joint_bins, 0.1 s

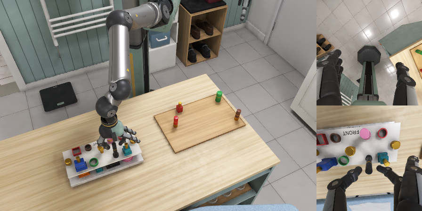R joints 27 121 -80 61 -58 47 11, 52 -848 149, 0 1 -100, 81 58 0, 34, tips 0 -27 145, 23 93 137, 0 25 146, -23 95 135. L joints 143 10 -118 97 -67 49 -96, 484 29 315, 0 0 -100, 0 -100 0, 126, tips 0 76 145, 23 -74 147, 0 -74 147, -23 -74 147. Torso joints 725. Base. Camera 378 -1441 1122, -16 65 -75, 97 24 0

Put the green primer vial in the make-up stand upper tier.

127 128 128 128 128 129 128 75 128 128 128 128 128 128 128 128 128 128 129 127 128 128 128 128 128 128 128 255 128 128 128 128 128 128 128 128 128 128 128 128 128 128 128 128
